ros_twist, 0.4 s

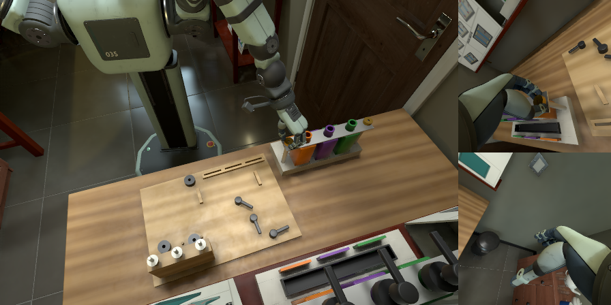R 475 -331 1239, 1 1 -100, 96 -29 0, 81, tips 13 -10 103, 18 89 104, 3 90 105, -11 90 102. L 405 452 933, -1 0 -100, -75 -66 1, 17, tips 13 -25 104, 20 -54 105, 5 -56 105, -8 -34 51. Base. Camera 813 277 1536, -54 1 -84, 7 100 -3

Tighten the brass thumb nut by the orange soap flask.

right_twist: {linear: {x: 0.000, y: 0.002, z: 0.000}, angular: {x: 0.00, y: 0.00, z: 0.00}}
right_gripper: {position: 0.081}
right_thumb: {thumb_x: 0.000, thumb_y: 0.000, thumb_z: 0.000}
right_index: {index_x: 0.000, index_y: 0.000, index_z: 0.000}
right_middle: {middle_x: 0.000, middle_y: 0.000, middle_z: 0.000}
right_ring: {ring_x: 0.000, ring_y: 0.000, ring_z: 0.000}
left_twist: {linear: {x: 0.001, y: 0.001, z: 0.001}, angular: {x: 0.00, y: -0.01, z: -1.98}}
left_gripper: {position: 0.002}
left_thumb: {thumb_x: 0.000, thumb_y: 0.000, thumb_z: 0.000}
left_index: {index_x: 0.000, index_y: 0.000, index_z: 0.000}
left_middle: {middle_x: 0.000, middle_y: 0.000, middle_z: 0.000}
left_ring: {ring_x: 0.000, ring_y: -0.002, ring_z: -0.006}
cmd_vel: {linear: {x: 0.000, y: 0.000}, angular: {z: 0.000}}
